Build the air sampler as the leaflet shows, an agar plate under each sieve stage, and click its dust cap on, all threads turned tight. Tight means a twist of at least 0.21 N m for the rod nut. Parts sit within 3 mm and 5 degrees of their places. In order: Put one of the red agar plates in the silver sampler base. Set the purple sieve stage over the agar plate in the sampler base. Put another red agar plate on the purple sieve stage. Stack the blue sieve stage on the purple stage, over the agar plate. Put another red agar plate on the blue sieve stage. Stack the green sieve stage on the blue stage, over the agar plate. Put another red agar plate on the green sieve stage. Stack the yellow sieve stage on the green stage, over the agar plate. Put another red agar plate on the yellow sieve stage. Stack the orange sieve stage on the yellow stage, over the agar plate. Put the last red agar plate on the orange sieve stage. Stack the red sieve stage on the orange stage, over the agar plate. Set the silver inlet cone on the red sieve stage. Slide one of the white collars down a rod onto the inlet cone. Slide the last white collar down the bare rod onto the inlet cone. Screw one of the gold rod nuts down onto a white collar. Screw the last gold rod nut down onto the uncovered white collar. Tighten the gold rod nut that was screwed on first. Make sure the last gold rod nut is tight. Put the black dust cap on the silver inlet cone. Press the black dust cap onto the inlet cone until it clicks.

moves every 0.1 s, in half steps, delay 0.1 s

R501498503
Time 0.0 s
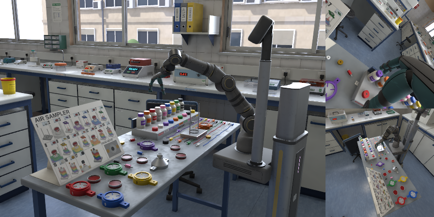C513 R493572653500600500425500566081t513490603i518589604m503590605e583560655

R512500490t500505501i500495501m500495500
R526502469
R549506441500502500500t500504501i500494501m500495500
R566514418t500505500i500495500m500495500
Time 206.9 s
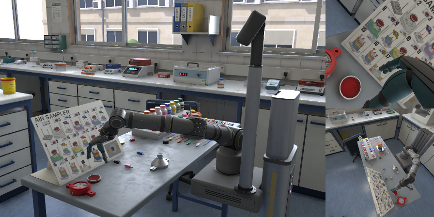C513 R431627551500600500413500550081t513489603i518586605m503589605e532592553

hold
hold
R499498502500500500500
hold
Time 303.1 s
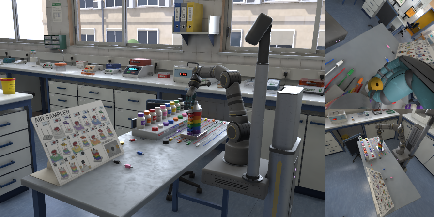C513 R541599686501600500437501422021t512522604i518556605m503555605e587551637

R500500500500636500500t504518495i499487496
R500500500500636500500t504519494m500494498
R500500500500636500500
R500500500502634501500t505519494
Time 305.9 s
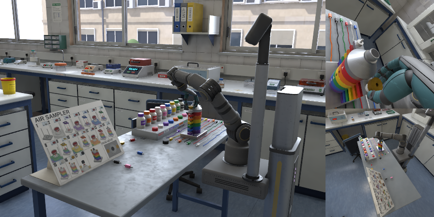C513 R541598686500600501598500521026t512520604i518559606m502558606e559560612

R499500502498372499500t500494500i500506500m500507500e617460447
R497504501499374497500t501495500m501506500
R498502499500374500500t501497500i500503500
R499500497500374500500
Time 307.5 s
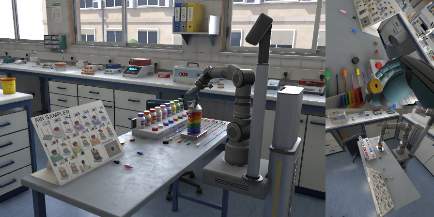C513 R541598686501600500403501476038t513514604i518565606m503565606e596548623

R501508503497404501500
R501506503498448499500
R500502500500482500500
hold
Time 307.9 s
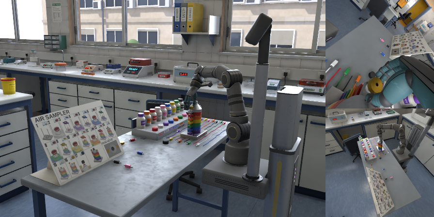C513 R542599686500600500435500424038t513514604i518565606m503565606e586551636

hold
Rt500502500i500497500m500498500
Rt500506500i500493500m500494500
hold
Rt500505500i500493500m500494500
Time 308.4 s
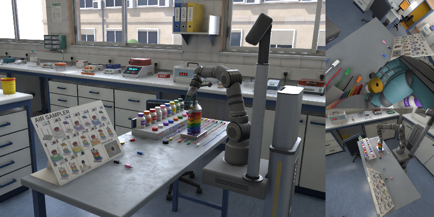C513 R542599686500600500436500423031t513517605i518561606m503561606e586551636

Rt500504500i500493500m500494500
Rt500504500i500498500m500494500
Rt500502500i500496499m500499500
Rt501509498i500491497m500498498
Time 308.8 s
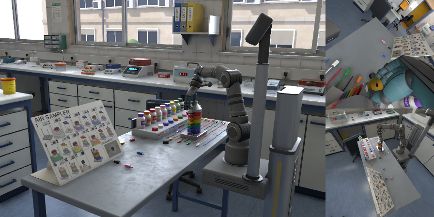C513 R541599686500600500436500423023t513520605i518556606m503556605e586551636

Rt501514496i499488496m500496497
hold
R500498500500502500500
R500498500500536500500t501514496
R500498500500582500500
R500498500500620500500
R500498500500634500500
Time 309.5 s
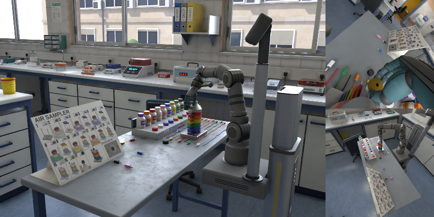C513 R541599686500600500416501446022t512521604i517556605m503556604e592549628

R499498502500638500500t503515496i500488497
R499498502500640500500t504517495i500487496m501495499e555504395
R499498502500640500500t504518495i499486496
R499498502502640501500
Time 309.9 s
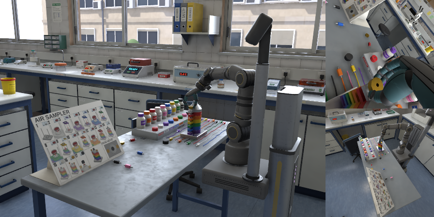C513 R541599686501600499402501519022t511522604i518556606m503556605e601548614

R497498501502638501500m500494498
R497500501503638499500i499485495
R499500502501640498500e425512454
R499500502501640498500
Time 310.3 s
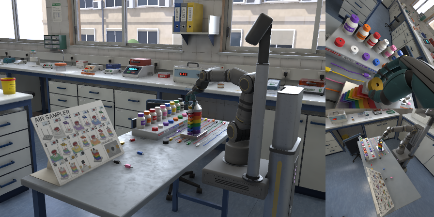C513 R541599686500600499451501587021t511522604i518556606m503556605e600550600

R499500502501640498500
R499500502501640498500e426496556
R499500502501628498500t505517495
R501498503502610501500e444498573
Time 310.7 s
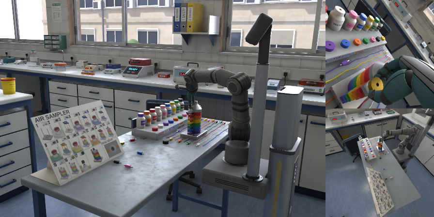C513 R541599686500600499535501594021t511522604i518556606m503556605e585551601

R502496501502594501500e422516540
R502496501500598500500e385542518
R499498502498614499500
R499500502498604499500
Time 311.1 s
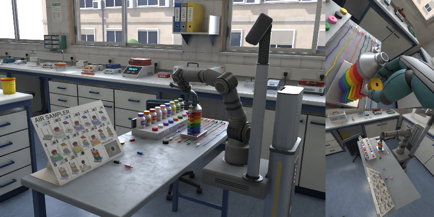C513 R542599686500600501585500553021t513521604i518556606m503555605e571553610

R499500502498564499500
R499500502
hold
hold
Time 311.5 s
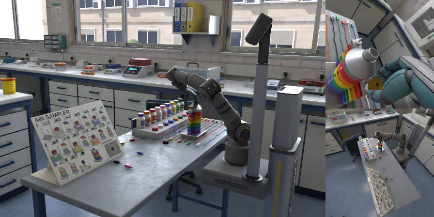C513 R542599686501600501600499508021t512522604i518556606m503555605e557561615

R499498502t504514496i499489497m500497499
R499496502t501505499i500496499m500499500
Rt500499500i500501500m500501500
R499492502t500499500i500501500m500501500
R500476500500494500500t500498500i500501500m500502500
R494458498500486500500t500498500i500502500m500502500
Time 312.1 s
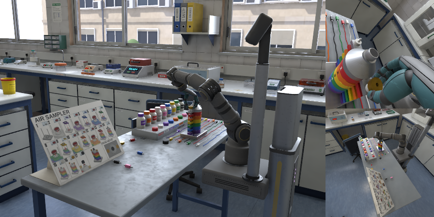C513 R541598686500600500600500508025t512520604i518558606m503557605e557561616

R465448490500464500500t500495500i500506500m500505500
R433450480500446500500t501491500i499510499m500509500e515490488
R401468468500430500500t501493500i499507499
R386486463500426500500
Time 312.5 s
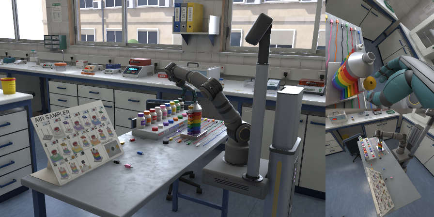C513 R534590684500600501595499532039t512514604i518566605m503564605e559560614

R378500460500424500500i500501500
R376506461500426500500
R376510461500424500500m501501500
R378512462499424502500
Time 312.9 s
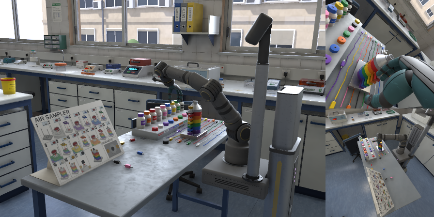C513 R515589678501600501574499567043t513511604i518568605m503567605e557562611

R378516462499424502500
R378518462499426502500e479518505
R377524464499426502500e478520509
R379530465499424502500
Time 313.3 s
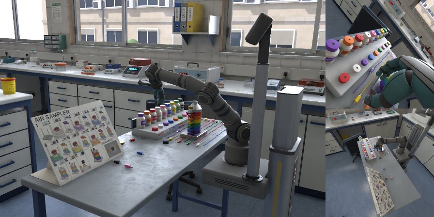C513 R489593670501600501529499596044t513511604i518568605m504568605e552566611

R381538465499424502500
R385544465499424502500e465534502
R389554466497424501500e466540500
R394566470499424502500e468542501
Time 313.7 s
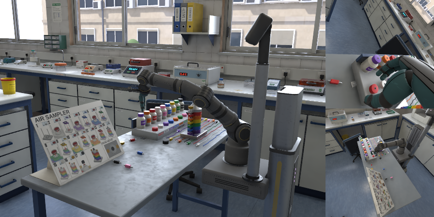C513 R468600663500600501482500598044t513511604i518568605m504568605e546572612

R403580473499424502500e472536501
R415592476499424502500e475534499
R432604482499426502500e482526498
R449610488499428502500e485522501
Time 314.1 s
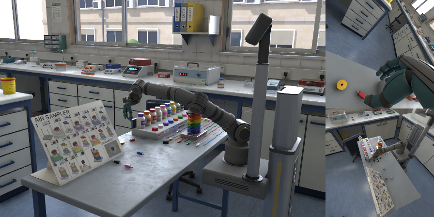C513 R450614657501600500439500579044t513511604i518568605m504568605e541579612

R468604495499436502500e489518500
R483586500499448502500e490516503
R495554502499468502500e496508501
hold
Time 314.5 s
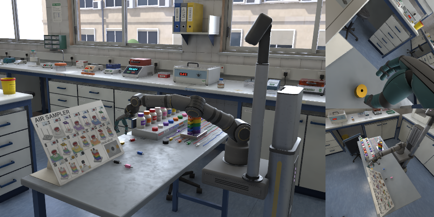C513 R445631656500600500415500553044t513511604i518568605m504568605e540582612

R501504503
hold
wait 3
R503498503
hold
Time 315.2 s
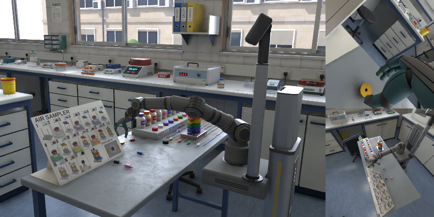C513 R444634656500600500412500548044t513511604i518568605m504568605e540582612

hold
hold
R501514503
R501530503e491516490
